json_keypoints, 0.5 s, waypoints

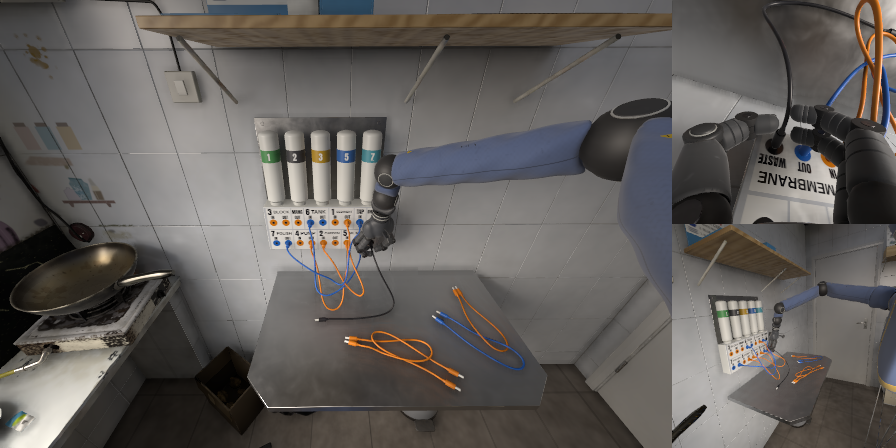R 907 -30 203, 24 8 -97, -39 92 -2, 13, tips 0 -18 159, 15 16 160, -15 19 160. Base. Head 7 31. Camera 147 7 773, 85 11 -52, 13 -99 0
{"arm": {"points": [877.9, -39.6, 318.8, 913.2, -45.4, 203.1, 900.4, -15.3, 202.4], "thumb": [0.0, -17.6, 158.8], "index": [15.2, 16.2, 160.0], "middle": [-15.2, 19.2, 160.4]}, "base": [0.0, 0.0, 0.000], "head": [0.130, 0.537]}

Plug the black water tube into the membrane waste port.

{"arm": {"points": [868.1, -27.6, 312.4, 918.2, -46.0, 203.7, 899.3, -22.1, 195.5], "thumb": [0.0, -17.5, 158.8], "index": [15.2, 16.3, 160.3], "middle": [-15.2, 17.2, 160.2]}, "base": [-0.1, -0.1, 0.000], "head": [0.129, 0.538]}
